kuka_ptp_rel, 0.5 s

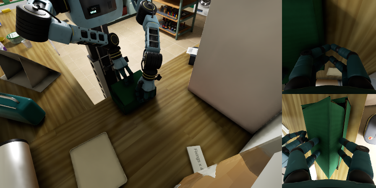R joints 98 25 -127 122 -134 66 114, 423 -81 105, 47 -1 -88, -88 0 -47, 48, tips 19 -32 131, 19 32 131, -19 32 132, -19 -33 131. L joints 69 -12 -81 27 -96 68 34, 559 -80 74, -2 -30 -95, 100 -2 -2, 0, tips 19 10 130, 19 -3 127, -19 -6 130, -19 7 131. Torso joints 884. Base. Camera 942 -342 656, -54 36 -76, 61 79 -6

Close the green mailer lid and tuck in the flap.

R: PTP_REL {A1 -0.48, A2 0.60, A3 3.33, A4 -9.91, A5 26.20, A6 -4.11, A7 -21.56}
R: GRIP(51.6)
R: SET_thumb({thumb_x 0.1, thumb_y -1.2, thumb_z -0.5})
R: SET_index({index_x 0.0, index_y 1.3, index_z -0.1})
R: SET_middle({middle_x 0.0, middle_y 0.3, middle_z -0.8})
R: SET_ring({ring_x 0.0, ring_y -1.2, ring_z 0.0})
L: PTP_REL {A1 -0.04, A2 -0.01, A3 -0.02, A4 0.00, A5 -0.02, A6 -0.05, A7 0.00}
